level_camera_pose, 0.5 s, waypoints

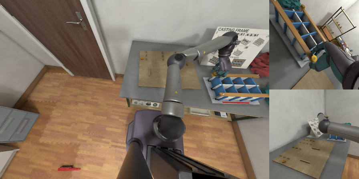R 617 555 415, -1 100 1, 43 1 -90, 34, tips 15 22 124, 24 71 125, 6 71 126, -10 40 66, -21 39 59. Base. Camera 672, 0 90 44, 100 0 0
R654639354499600501543501410034t500500500i500500500m500500500r500500500l500500500 B500500500

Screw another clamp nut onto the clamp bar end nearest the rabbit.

R653638353500600500600500508035m500501499
